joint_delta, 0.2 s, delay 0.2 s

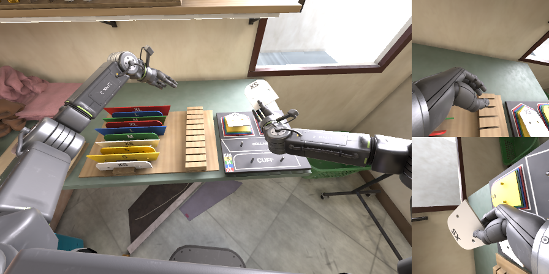R joints 79 46 -109 103 -14 -55 -114, 646 -167 172, 85 49 21, 48 -52 -71, 0, tips 15 36 104, 18 48 106, 5 44 105, -10 39 101, -23 42 92. L joints 66 36 -51 65 -102 59 -118, 696 180 204, 3 -80 -60, -88 -30 37, 14, tips 13 -26 105, 20 -53 106, 5 -52 105, -9 -34 56, -18 -33 50. Torso joints 718. Base. Head 4 51. Camera 131 6 582, 62 5 -78, 8 -100 0

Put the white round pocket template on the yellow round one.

R539515503496721520457500t497531480i498475486m500491496r500498499l500500500 L569500428442421568397501t500500500i500500500m500501500r500500500l501500499 B500500500 E501500
